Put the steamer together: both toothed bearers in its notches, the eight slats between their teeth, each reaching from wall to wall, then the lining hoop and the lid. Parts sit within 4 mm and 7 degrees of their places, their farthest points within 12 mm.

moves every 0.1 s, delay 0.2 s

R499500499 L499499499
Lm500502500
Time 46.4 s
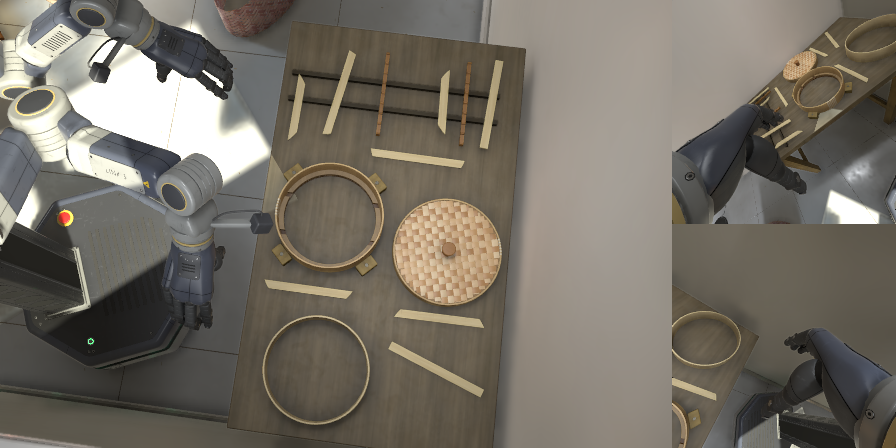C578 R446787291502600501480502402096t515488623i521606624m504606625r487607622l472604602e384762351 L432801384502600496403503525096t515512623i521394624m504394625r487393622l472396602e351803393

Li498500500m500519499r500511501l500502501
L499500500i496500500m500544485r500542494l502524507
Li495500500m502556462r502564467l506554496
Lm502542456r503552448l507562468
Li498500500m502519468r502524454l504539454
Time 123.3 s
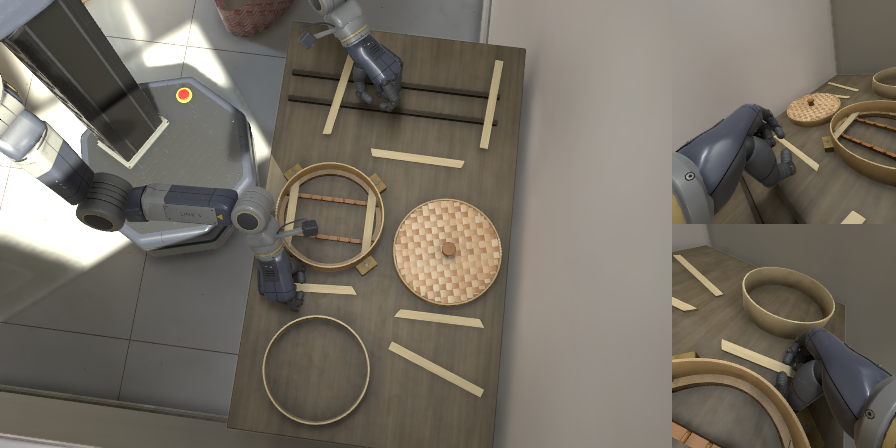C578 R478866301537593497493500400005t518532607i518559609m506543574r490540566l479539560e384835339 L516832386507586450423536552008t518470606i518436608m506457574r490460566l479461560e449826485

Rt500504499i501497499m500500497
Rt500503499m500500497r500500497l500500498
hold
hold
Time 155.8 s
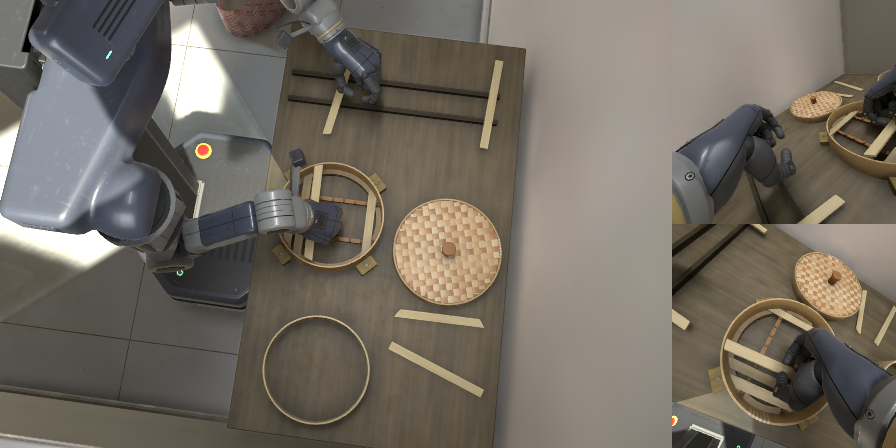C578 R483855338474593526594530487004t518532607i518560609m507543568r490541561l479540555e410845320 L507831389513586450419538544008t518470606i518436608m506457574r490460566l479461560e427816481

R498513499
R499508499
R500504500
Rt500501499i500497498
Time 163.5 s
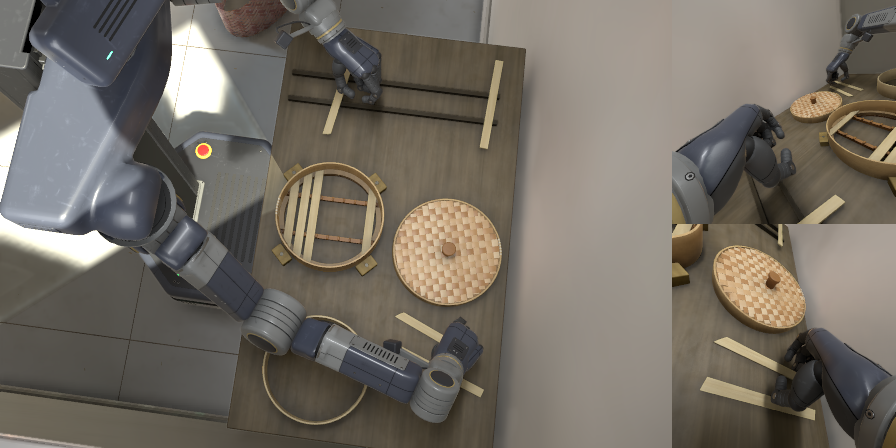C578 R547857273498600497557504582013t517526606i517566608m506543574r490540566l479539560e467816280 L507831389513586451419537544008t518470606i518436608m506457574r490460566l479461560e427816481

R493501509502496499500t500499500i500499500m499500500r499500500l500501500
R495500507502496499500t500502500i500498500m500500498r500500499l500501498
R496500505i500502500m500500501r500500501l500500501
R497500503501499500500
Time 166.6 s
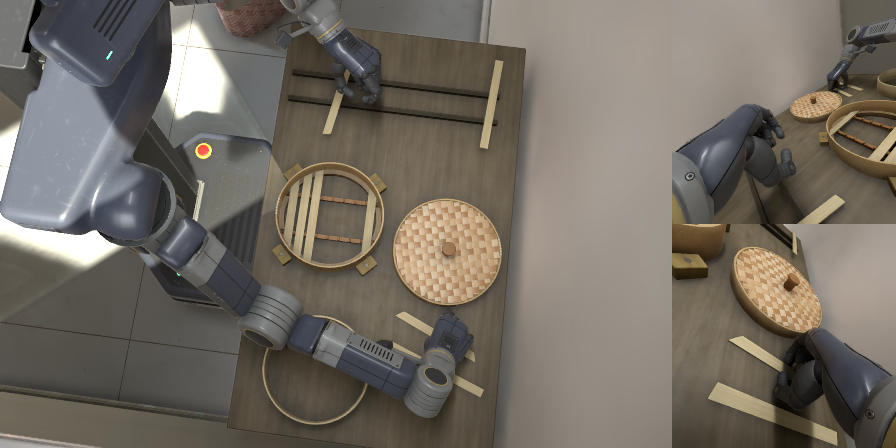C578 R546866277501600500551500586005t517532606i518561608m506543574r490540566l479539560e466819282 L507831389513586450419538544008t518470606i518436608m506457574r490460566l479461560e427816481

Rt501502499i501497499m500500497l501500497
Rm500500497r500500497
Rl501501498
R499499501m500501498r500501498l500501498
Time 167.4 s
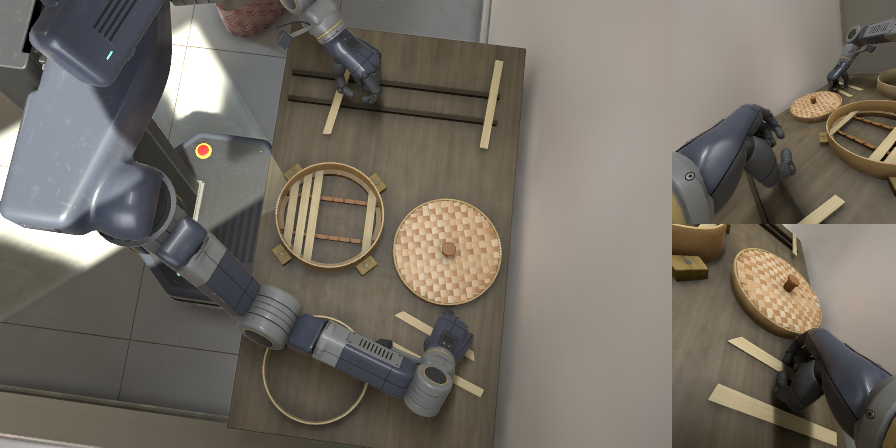C578 R545865277500600500552500585005t518532606i519560608m506544569r490541561l479540555e465820282 L507831389513586451419537544008t518470606i518436608m506457574r490460566l479461560e427816481

R485482520503511498500
R482479525503515497500
R480479528503517497500
R478479530504518497500
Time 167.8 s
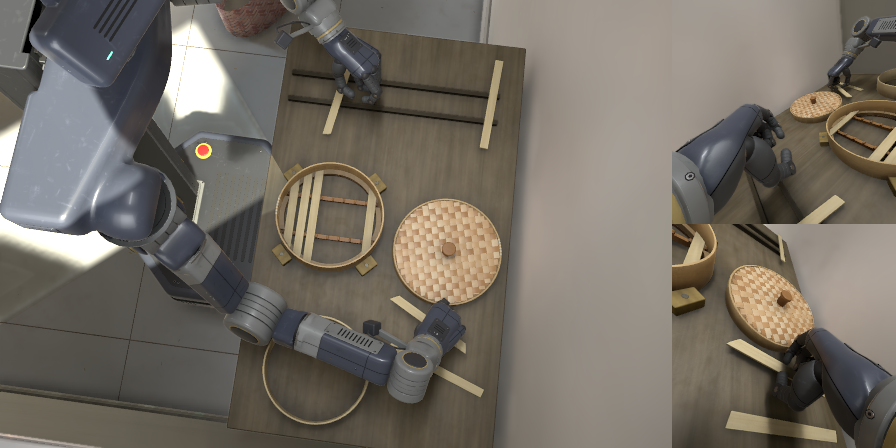C578 R540858285504600503566495575005t518532606i519560608m506544569r490541561l479540555e455830287 L507831389513586451419537544008t518470606i518436608m506457574r490460566l479461560e427816481

R478479531504518496500
R478480531503518496500
R477483532503518496500
R477487534503518496500
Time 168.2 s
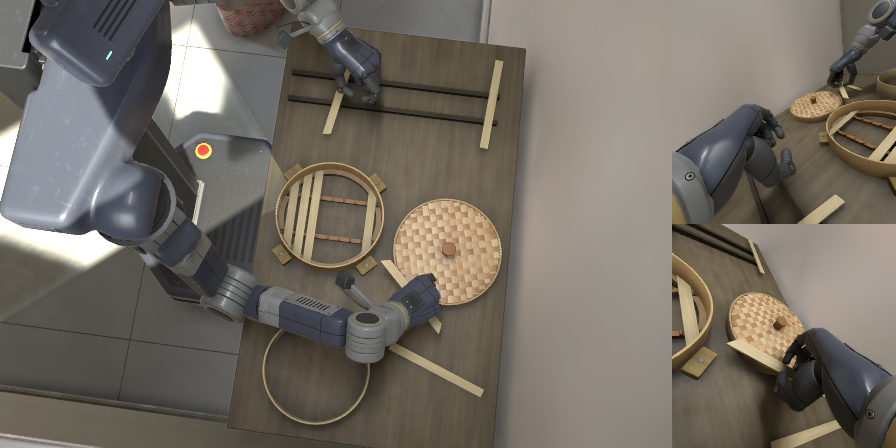C578 R530849299511599506583487554005t518532606i519560608m506544569r490541561l479540555e442840298 L507831389513586451419537544008t518470606i518436608m506457574r490460566l479461560e427816481

R476491535502519495500
R476494535502519495500
R475497535502518495500
R475500535501518496500
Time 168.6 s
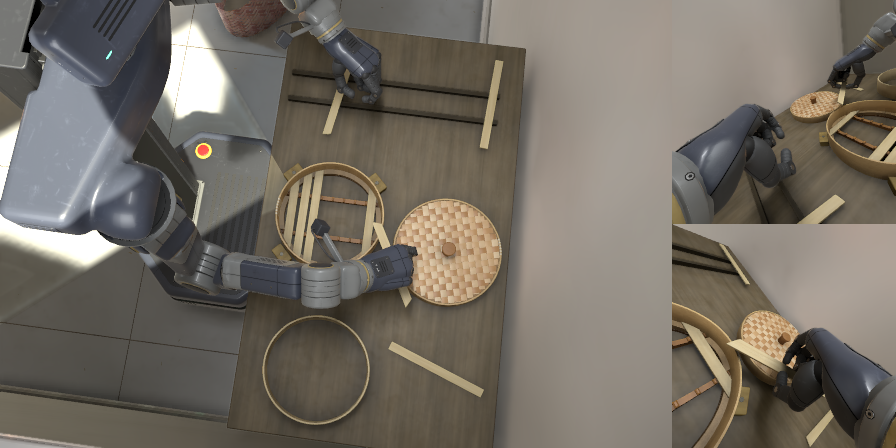C578 R520845314520598505594479527005t518532606i519560608m506544569r490541561l479540555e426845312 L507831389513586450419537544008t518470606i518436608m506457574r490460566l479461560e427816481

R476503534500518496500
R478504531500517495500
R482505525500515496500
R487505518500512497500
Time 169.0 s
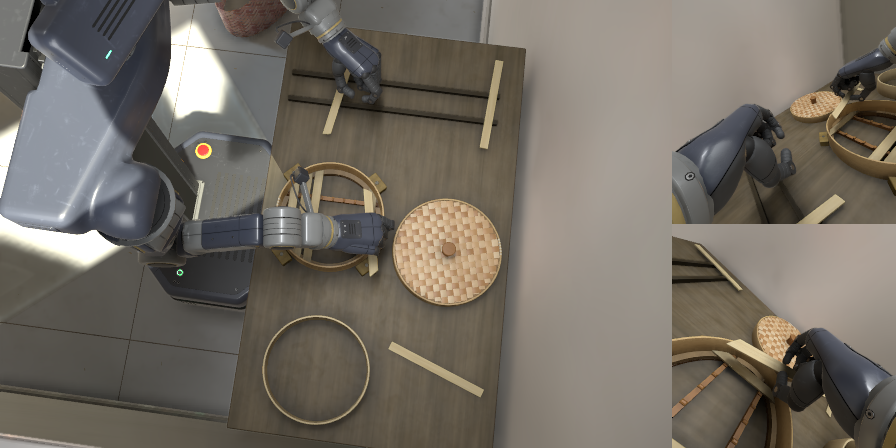C578 R509846330528596499596472499005t518532606i519560608m506544569r490541561l479540555e405844322 L507831389513586450419537544008t518470606i518436608m506457574r490460566l479461560e427816481

R492505510500509497500
R495505505500506498500
R497503502
hold
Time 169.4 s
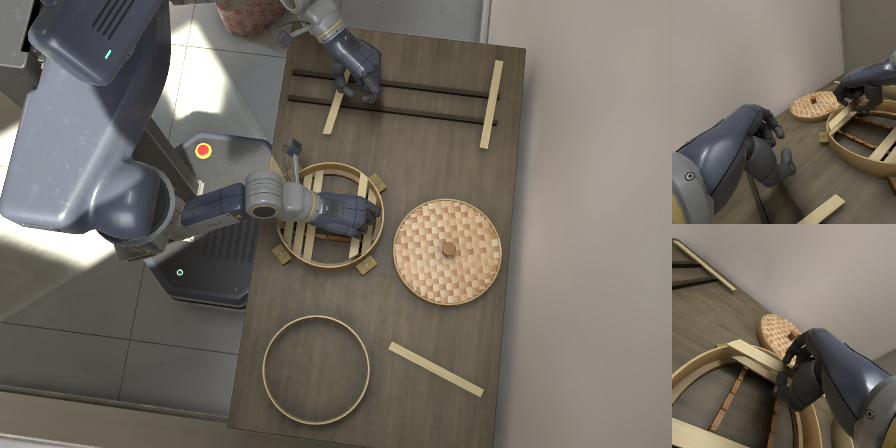C578 R507848334531595496594468488005t518532606i519560608m506544569r490541561l479540555e397842324 L507831389513586450419537544008t518470606i518436608m506457574r490460566l479461560e427816481

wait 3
R499500499
hold
R499500499
hold
hold
R498501499502499500500
R498502499505497499500
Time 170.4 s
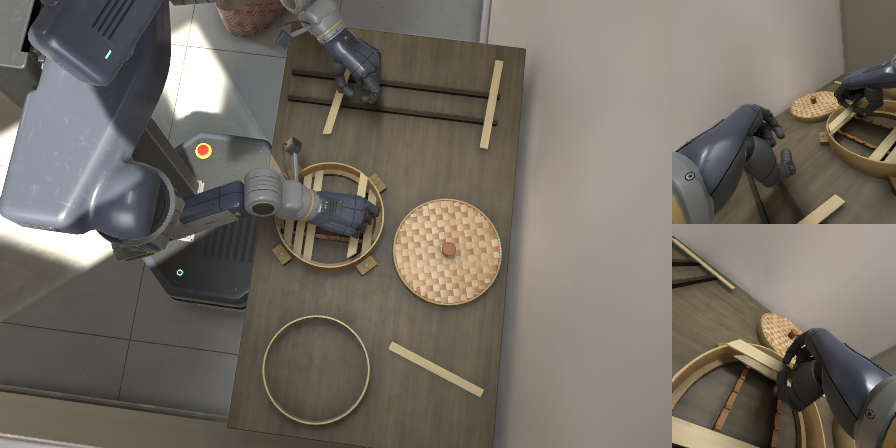C578 R506848334531595496594469487005t518532606i519560608m506544569r490541561l479540555e397842324 L507831389513586450419538544008t518470606i518436608m506457574r490460566l479461560e427816481

R497507498507497498500
R497512498507497498500
R498517498
R500519499501499499500
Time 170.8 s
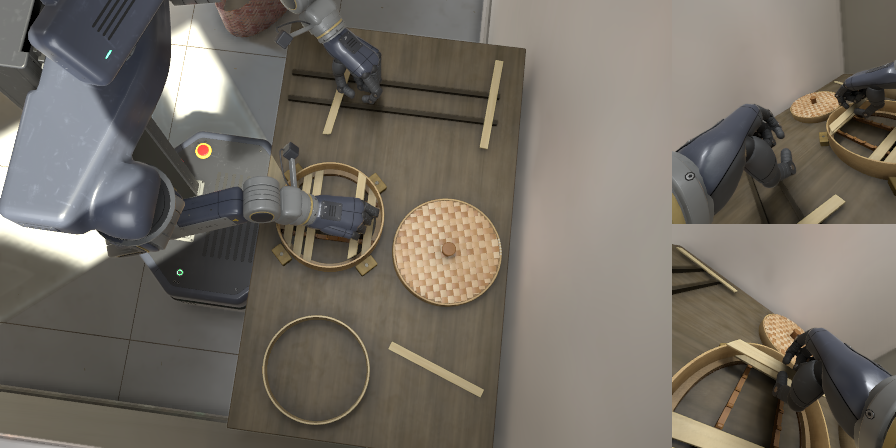C578 R506851334533594506594468489005t518532606i519560608m506544569r490541561l479540555e392839327 L507831389513586450419538544008t518470606i518436608m506457574r490460566l479461560e427816481

R501518500
R501515499
R500510499
R499507500
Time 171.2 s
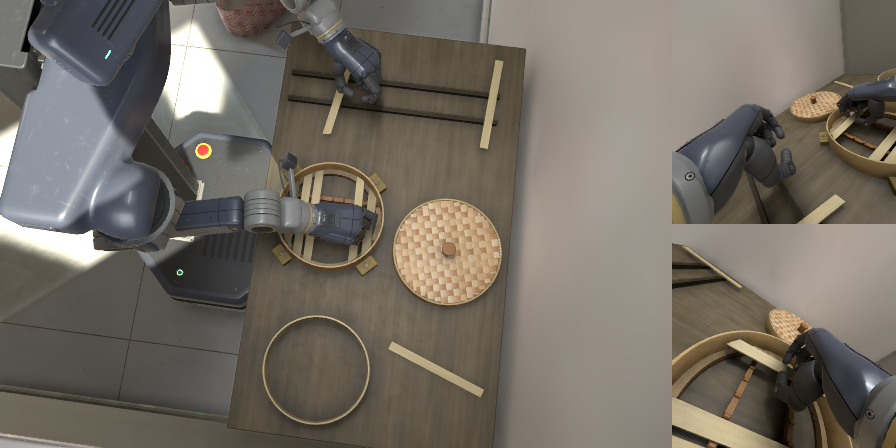C578 R506858334533594507594468489005t518532606i519560608m506544569r490541561l479540555e389838328 L507831389513586450419538544008t518470606i518436608m506457574r490460566l479461560e427816481

R498503500
Rt499501500
Rt499500500i500499500
R499500499t500499500i500501500
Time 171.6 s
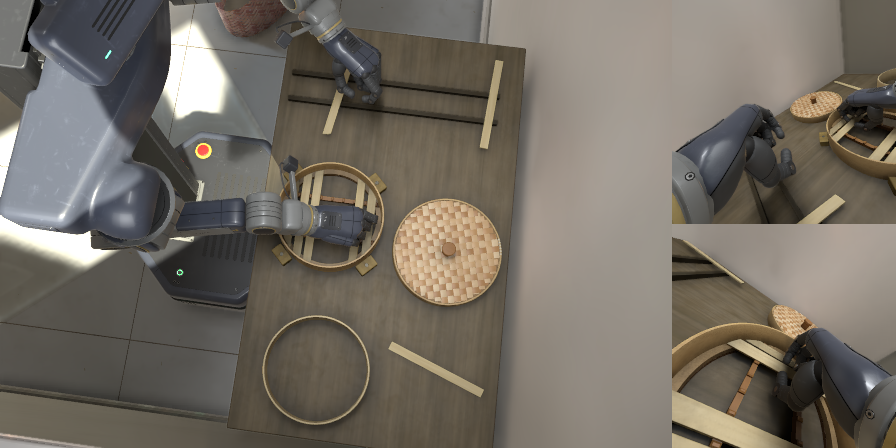C578 R506861334533594507594468489005t518532606i519560608m506544569r490541561l479540555e388838328 L507831389513586450419538544008t518470606i518436608m506457574r490460566l479461560e427816481

Rt501497500i500503500
hold
Rt500499500i500503500m500500502r500500502l500500501
Ri499501500m500500504l500499502
